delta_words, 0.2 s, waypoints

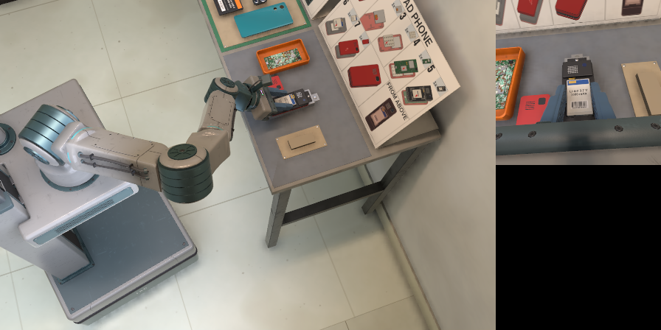R 118 1352 704, 75 61 26, 33 -1 -94, 33. Base. Camera 1397, 1 93 36, 100 -1 0

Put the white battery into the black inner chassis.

R down 1 open 12 B500500500
